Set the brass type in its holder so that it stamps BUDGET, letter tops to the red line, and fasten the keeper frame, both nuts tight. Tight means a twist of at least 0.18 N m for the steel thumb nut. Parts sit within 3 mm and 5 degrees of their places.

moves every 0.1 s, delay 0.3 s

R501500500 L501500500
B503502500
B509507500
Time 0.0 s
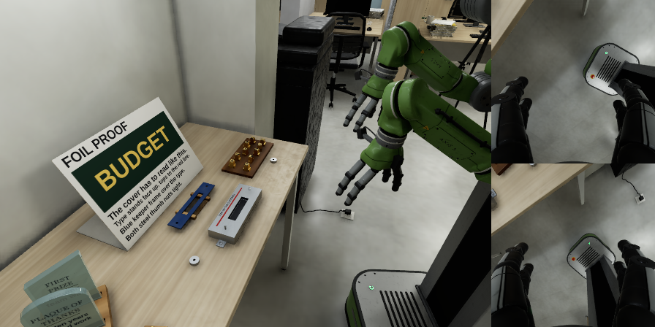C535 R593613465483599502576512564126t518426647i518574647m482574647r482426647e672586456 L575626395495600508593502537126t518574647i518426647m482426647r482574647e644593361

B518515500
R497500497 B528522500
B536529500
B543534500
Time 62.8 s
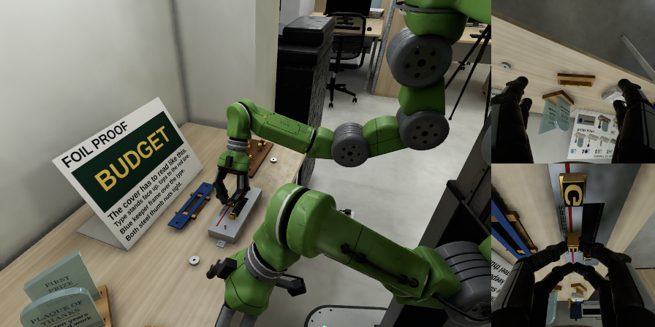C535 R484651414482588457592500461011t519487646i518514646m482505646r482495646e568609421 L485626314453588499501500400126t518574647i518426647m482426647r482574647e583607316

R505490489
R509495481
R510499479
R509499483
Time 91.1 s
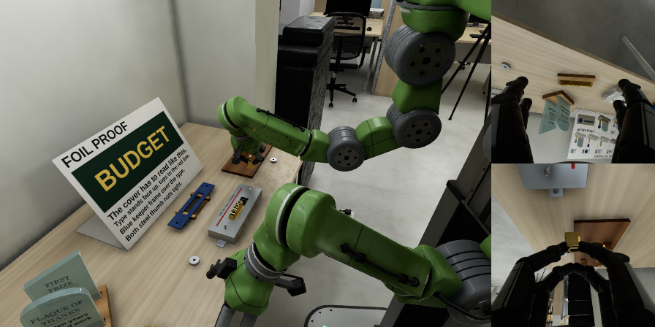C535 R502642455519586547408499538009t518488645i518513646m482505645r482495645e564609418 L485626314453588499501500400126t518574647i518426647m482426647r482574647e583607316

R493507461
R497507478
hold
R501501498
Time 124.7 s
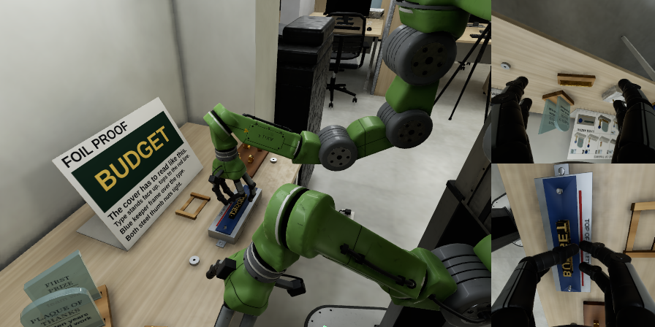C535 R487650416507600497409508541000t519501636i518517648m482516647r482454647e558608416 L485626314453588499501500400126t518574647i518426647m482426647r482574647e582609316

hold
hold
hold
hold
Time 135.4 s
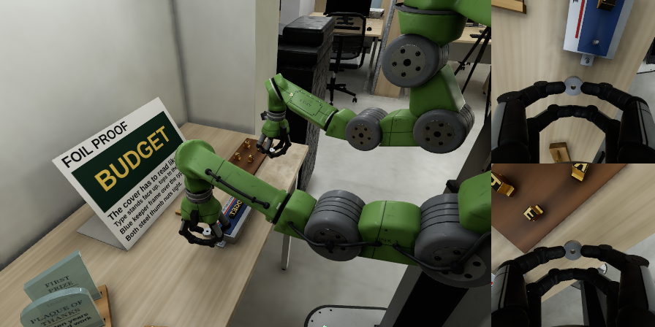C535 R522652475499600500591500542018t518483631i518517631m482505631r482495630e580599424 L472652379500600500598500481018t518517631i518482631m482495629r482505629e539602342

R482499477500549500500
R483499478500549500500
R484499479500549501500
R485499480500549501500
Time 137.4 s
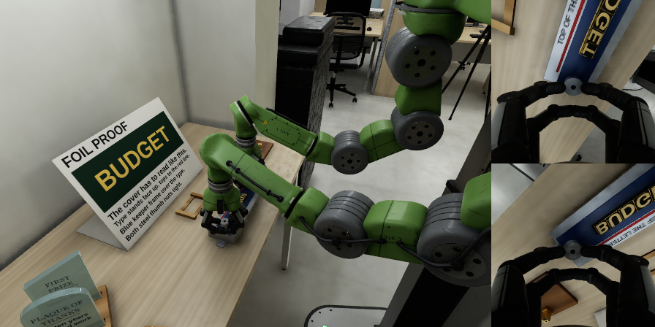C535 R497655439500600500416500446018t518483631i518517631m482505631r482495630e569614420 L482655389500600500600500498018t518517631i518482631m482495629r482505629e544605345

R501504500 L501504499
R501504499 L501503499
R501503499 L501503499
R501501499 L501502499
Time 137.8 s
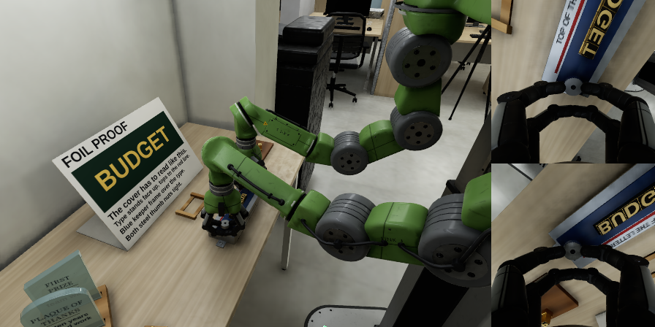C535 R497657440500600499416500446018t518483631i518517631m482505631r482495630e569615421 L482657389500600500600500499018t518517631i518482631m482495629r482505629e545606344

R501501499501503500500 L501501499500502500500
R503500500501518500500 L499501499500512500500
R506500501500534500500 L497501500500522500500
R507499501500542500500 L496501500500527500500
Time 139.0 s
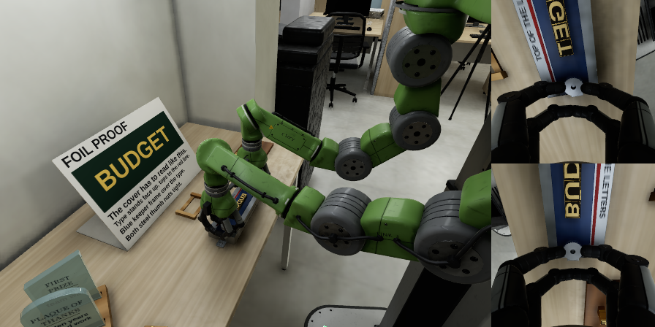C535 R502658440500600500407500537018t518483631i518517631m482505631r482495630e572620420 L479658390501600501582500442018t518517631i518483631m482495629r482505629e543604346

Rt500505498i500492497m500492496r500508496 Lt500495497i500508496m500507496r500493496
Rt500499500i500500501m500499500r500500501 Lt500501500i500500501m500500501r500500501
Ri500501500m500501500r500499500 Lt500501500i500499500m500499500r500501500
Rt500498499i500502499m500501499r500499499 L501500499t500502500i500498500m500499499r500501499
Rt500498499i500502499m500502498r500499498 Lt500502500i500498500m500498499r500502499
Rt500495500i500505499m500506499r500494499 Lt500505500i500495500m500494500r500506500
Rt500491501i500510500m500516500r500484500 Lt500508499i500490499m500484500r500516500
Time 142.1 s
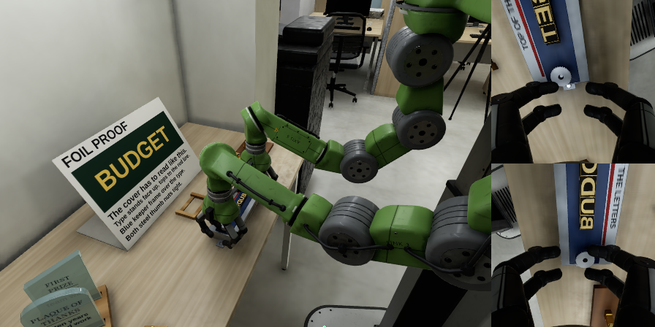C535 R504658436499600499407500538036t518477630i518529632m482524630r482476631e575621418 L481658385498600501582502442036t519523631i518471633m482476631r482524631e545606342

R489499512i500489496 L493499515i500511496e485491513
R478499506i500497499 L481498511i500504499
R478501501i500501500 L479501505i500499501
R484500493i500502501 L483501496
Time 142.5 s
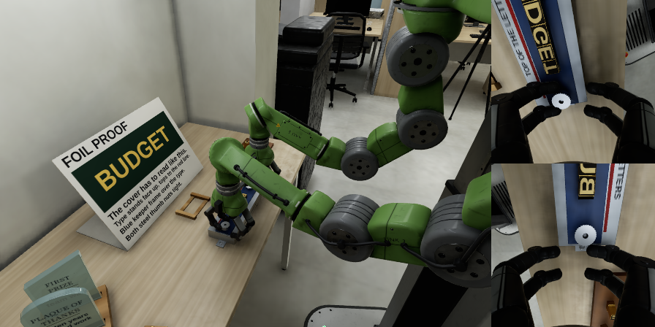C535 R507658444500600499408500538031t518476630i518524630m482524630r482476631e577619419 L485659392499600500581501442032t519524631i518476630m482476631r482524631e548607345

R491499485 L488499488
R489498478 L485498483
R484499476t500506499 L479499481t500496499
R494499481t500508498 L489500481t499492498
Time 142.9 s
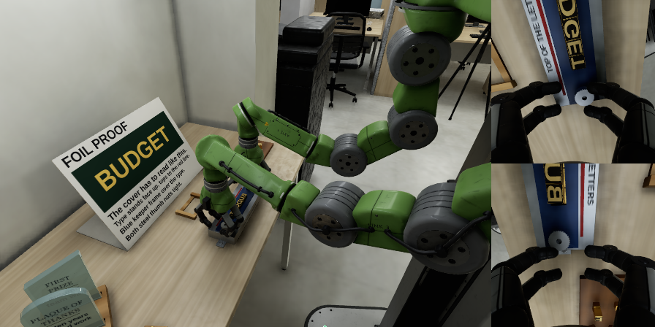C535 R499659445501600500408501538032t518474631i518523630m482524630r482476631e570617422 L478659395501600500581500442032t519525631i518477630m482476631r482524631e541602349

R512500488t500508498 L508501484t499491497
R523500493t500502499 L521501488t500498499
R525498497t500499500 L523497494t500501500
R519498505 L519497502
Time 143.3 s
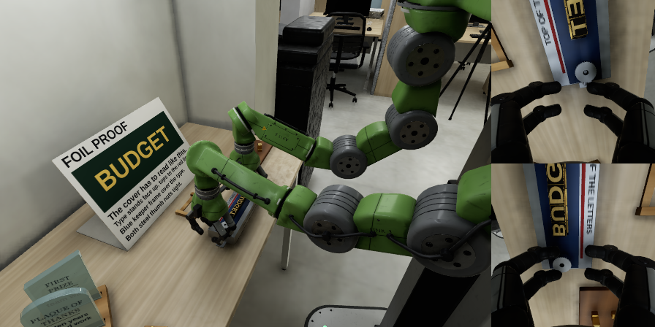C535 R496659436500600500407500538030t518477631i518523630m482524630r482476631e568618420 L474659387500600501581501442031t518524631i518477631m482476631r482524631e539602346

R511499513 L514499510
R512501519501501499500 L518501516
R517502521 L522502517i500507497
R506501518i500490497 L511501517i500511497
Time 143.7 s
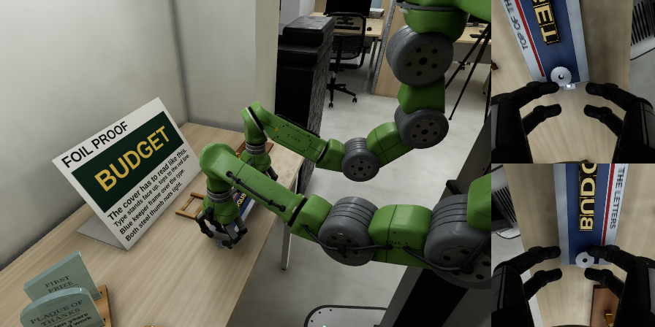C535 R504658435499600499407500538033t518477630i518526631m482524630r482476631e576619418 L481658385498600501581502442033t518523630i518474632m482476631r482524631e545606342

R490499512i500489497 L493499515i500512496
R478498506i500497499 L481498511i500504499
R477500501i500501500 L478501505i500499500
R484500493i500502501 L483501496
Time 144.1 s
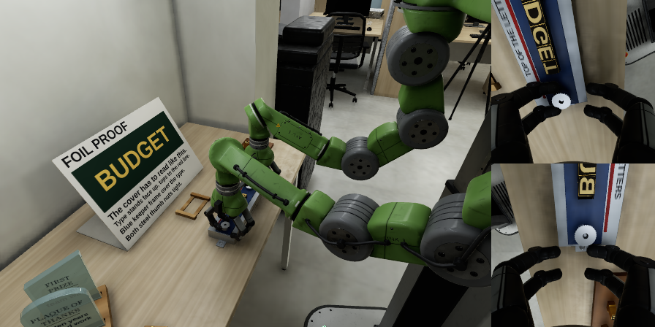C535 R507659444500600499408500539031t518477630i518524630m482524630r482476631e577619419 L485659392499600500581501442032t518524630i518476630m482476631r482524631e548607345

R492499485 L488499488i500498501
R490499478 L484498482
R484499475 L478499480t500496499
R493499480t501507498 L489500481t500492498
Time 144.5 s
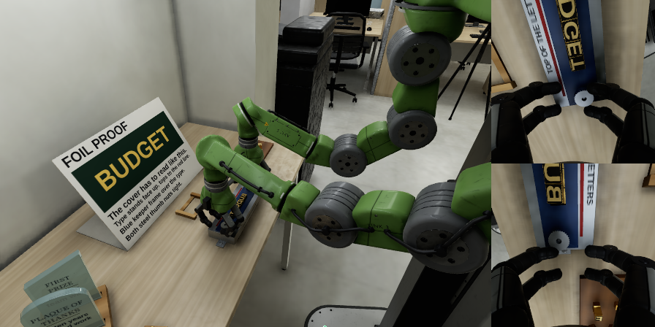C535 R499659445501600500408501538033t518473631i518523630m482524630r482476631e570618422 L479659395501600501581500442033t518526631i518477630m482476631r482524631e541603349

R511501488t501508498 L508501484t500492498
R524501492t500502499 L521501488t500498499
R525498497t500499500 L523497494t500501500
R518498505 L519497503
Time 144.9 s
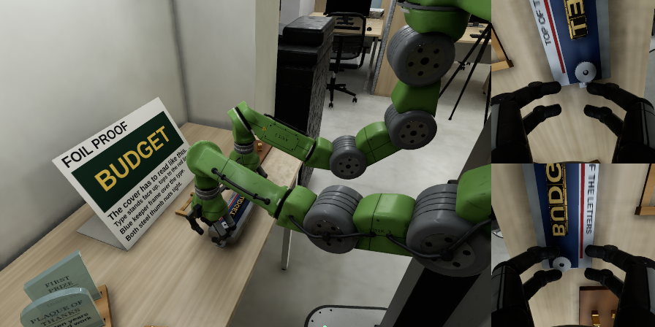C535 R496658437500600500408500538032t518476631i518523631m482524630r482476630e568618420 L474658388500600501581501442032t518525631i518476631m482476631r482524631e539602346

R511500513 L514500510
R512501519 L518502515
R517501521i500494498 L522502517i500507498
R507500518i500490497 L511501517i500511497
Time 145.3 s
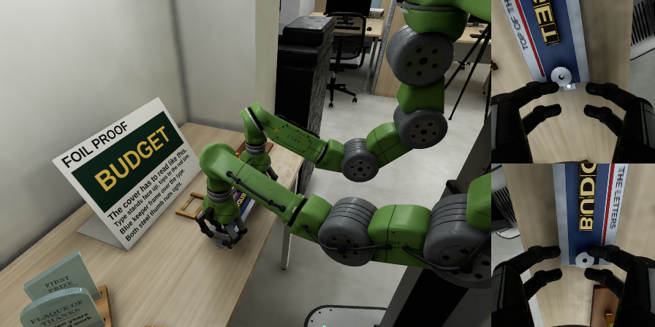C535 R504658435499600499407500538035t519477630i518528632m482524630r482476630e575619418 L481658385498600501582502442036t518523631i518472632m482476631r482524631e545607342

R490499512i500490497 L493498515i500512497
R478499506i500497499 L481498511i500504499
R477500501i500501500 L479501505i500499500
R484500493i500502501 L483501496
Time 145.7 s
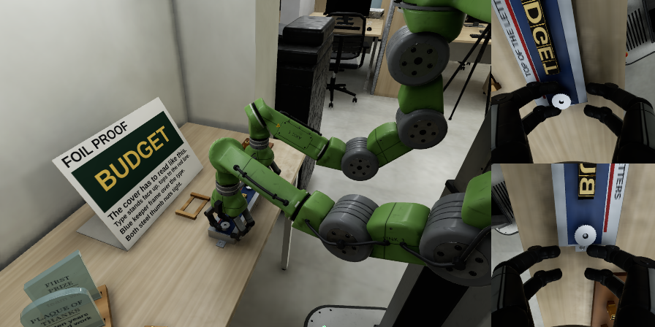C535 R507659444500600499408500539031t519476630i518524630m482524630r482476630e577619419 L485659392499600500581501442032t518524631i518476630m482476631r482524631e547607345

R492499485 L488499488i500498501
R489499477t500503500 L484498482
R484499476 L478499480t500496499
R494499481t500508498 L489500481t500493498
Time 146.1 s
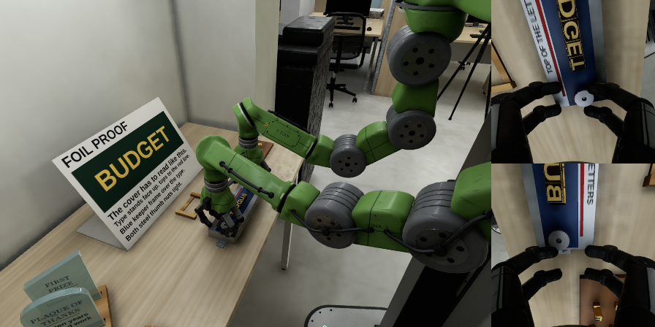C535 R499659445501600500408501538034t519473631i518523630m482524630r482476630e569618422 L479659395501600500581500441033t518526631i518477630m482476631r482524631e541603349

R512501487t500508498 L508501484t500492497
R523501492t500502499 L521501488t500498499
R525498498t500499500 L523497493
R519498506 L519497503t500501501
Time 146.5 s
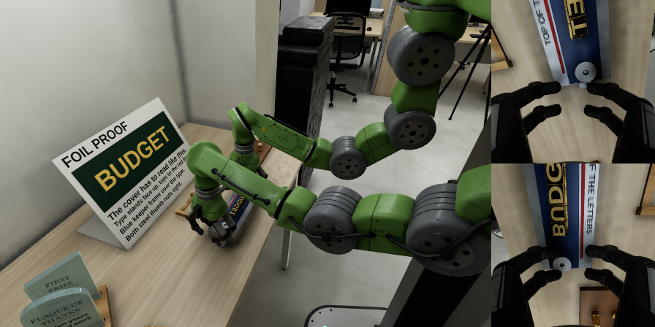C535 R496659436500600500408500538030t519477631i518524631m482524630r482476630e568619420 L474659387500600501581501442031t518524631i518476631m482476631r482524631e539603346

R511499513 L514499511
R512501519t500499500 L518501516
R516501521i500493497 L522502517t500501500i500507498
R506500517i500490497 L511501517i500511497
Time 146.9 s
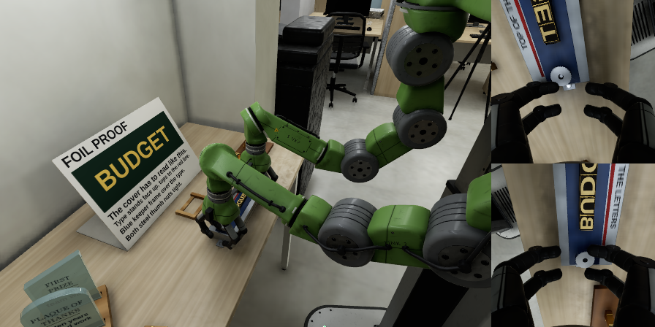C535 R504658436499600499407500538035t519477630i518529632m482524630r482476630e576620418 L481658385498600501582502442035t518523631i518472632m482476631r482524631e545607342

R491499511i500489497 L494499514i500511497
R486499505i500497499 L488498508i500504499
R492500501i500501500 Li500499500
Ri500502501e500496500 Le498494501
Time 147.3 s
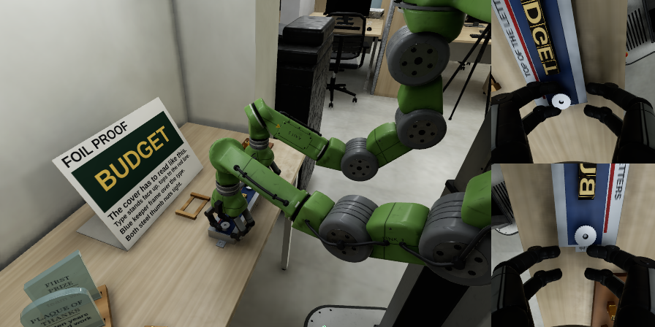C535 R507659444500600499408500539031t519476630i518524630m482524630r482476630e577620419 L485659392499600500581501442032t518524631i518476631m482476631r482524631e547608345

hold
hold
R494499501 L494498503
R486499500 L486499504
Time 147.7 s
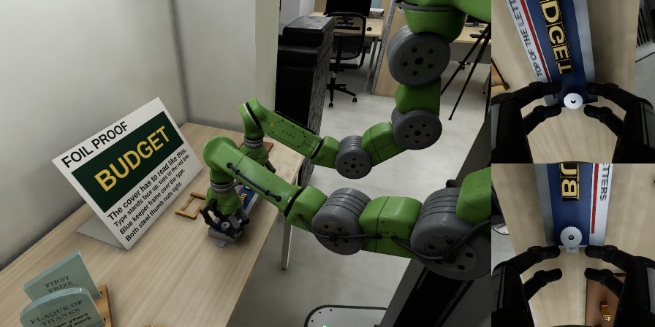C535 R503659444500600500408500539030t519476630i518523630m482524630r482476630e573619421 L482659394500600500581500442031t518524631i518477630m482476631r482524631e544605347

R486500493 L484500496
R490500485 L487501487
R488500478 L483500482
R483500476t500505500 L477500479t500496499
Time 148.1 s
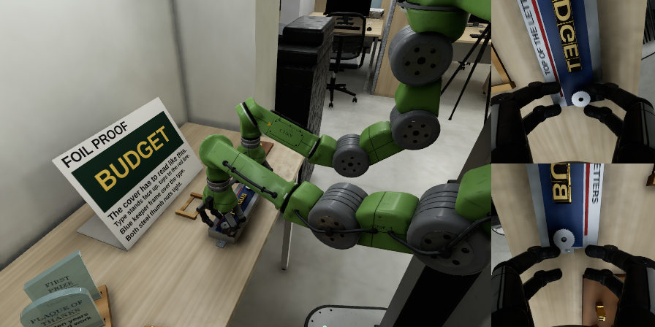C535 R500659445500600500408500539032t519476630i518523631m482524630r482476630e571618421 L479659395500600500581500442031t518524631i518477630m482476631r482524631e542603349

R494499481t500508499 L489500481t500492498
R512500488t500507498 L508501484t500491497
R524500492t500501499 L522501488t500498500
R525498497t500499500 L524497493t500501500
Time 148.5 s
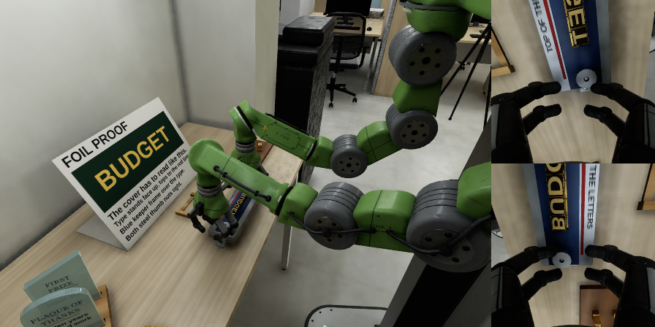C535 R496659437500600500407500538033t518474631i518523631m482524630r482476630e567618421 L473659388499600501581501442034t519527632i518477630m482476631r482524631e538602347

R518498505 L519498502
R510499513 L513499510
R512501519t500499500 L517501516
R517502521i500494498 L522502518i500506499
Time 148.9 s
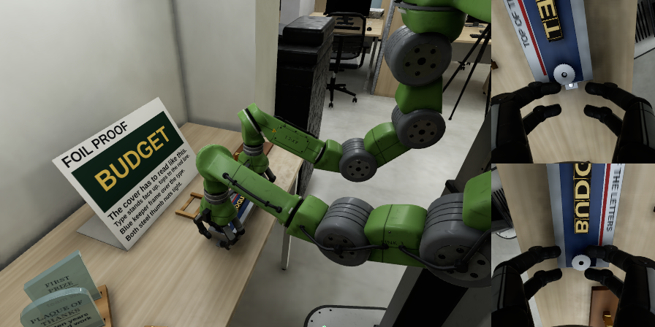C535 R502659435500600500408500538030t518477630i518523631m482524630r482476630e575619418 L479659384499600501581501442030t519523630i518477630m482476631r482524631e545607342

R507501518i500490497 L511501517i500510498
R490499512i500489497 L493499515i500511497
R478498506i500496499 L481499511i500505499
R477500501i500501500 L479500505i500500501
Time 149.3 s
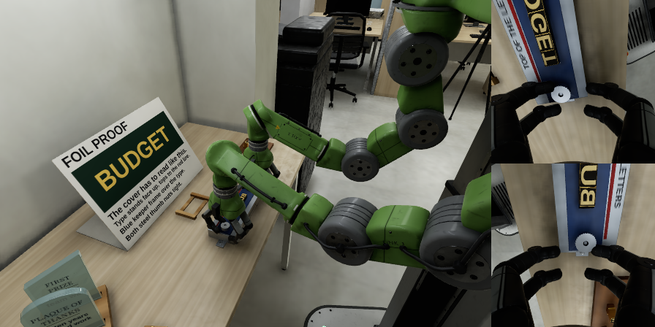C535 R507659442500600499408500539036t518476630i518528632m482524630r482476630e578619419 L485659390500600501581501442036t519524630i518471632m482476631r482524631e548608344

R484500493i500502501 L483501496i500498501
R492500485 L488499488
R489499478t500503500 L484499482
R483499477t500506499 L478500480500500501500
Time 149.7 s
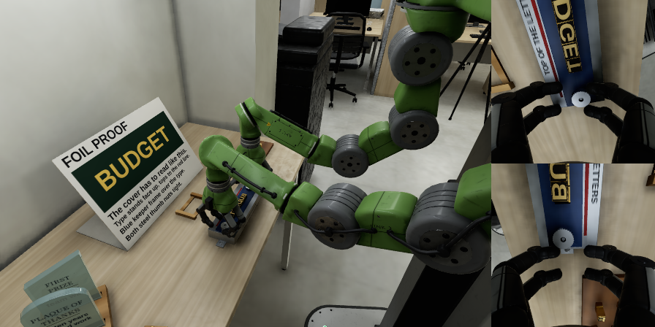C535 R500659445501600500408501539031t518475631i518522630m482524630r482476630e570618422 L479659395500600500581500442030t519524630i518478631m482476631r482524631e541604349

R494499482t500508498 L489500481t500492498
R512500488t500507498 L508501484t500491498
R524500492t500501500 L521500488t500498500
R525498496t500499500 L523497493
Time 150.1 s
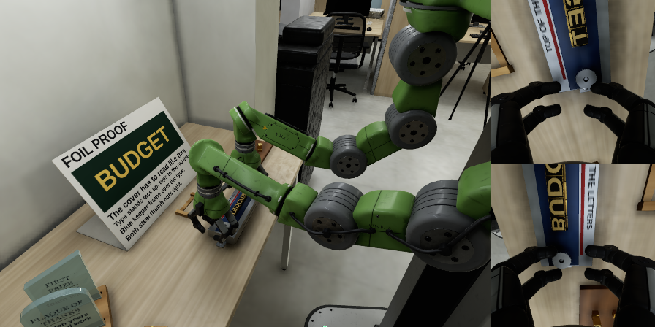C535 R496659437500600500407500538032t518475631i518523631m482524630r482476630e567618421 L473659388500600500581501442034t519527631i518477631m482476631r482524631e538602347

R519498505t500498500 L519497502t500502501
R511499513500500500500 L514500510t500501500
R512501520 L517501516t500501500i500502499
R517502521 L522501518i500506498
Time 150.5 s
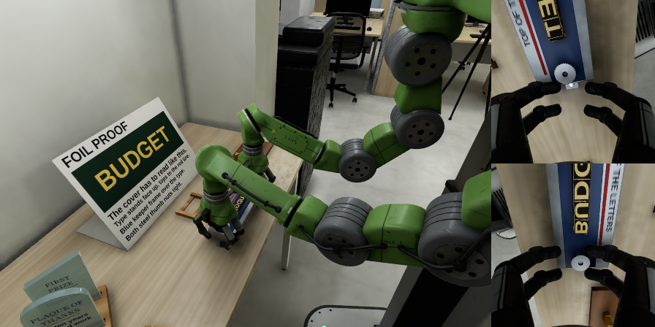C535 R503659435500600500408500538030t518477630i518524631m482524630r482476630e575620418 L480659384499600501581501442030t519522631i518476631m482476631r482524631e544607342

R507501518i500490497 L511500518i500510497
R490499512i500489496 L493499515i500512497
R478498506i500496498 L481499511i500505499
R477500501i500501500 L479501505i500500501
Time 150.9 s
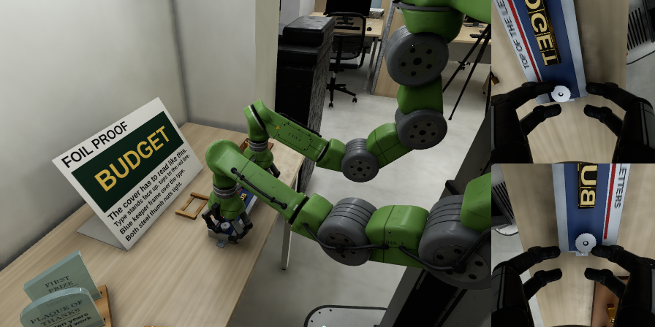C535 R506659441500600500408500538038t518476630i518531632m482524630r482476630e578620419 L484659389500600501582501442039t519523631i518468632m482476631r482524631e547608344

R484500493i500502501 L483501496i500498501
R491499485 L488499488
R489499478i500501501 L484498482
R484499476t501506499 L478499480i500499500
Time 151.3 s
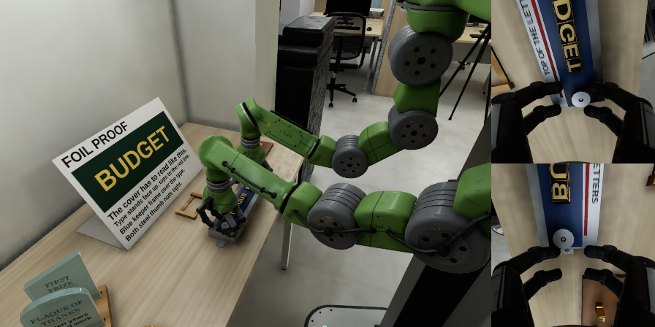C535 R501659445500600499408500538029t518476630i518522629m482524630r482476630e570619422 L480659395500600500581500442029t519524631i518478630m482476631r482524631e541604349

R494499481t500508498 L489500481t499492498
R512501488t500508498 L508501484t499491497
R523500492t500501500 L521501488t500497499
R525498496t500499500 L523497493t500501500
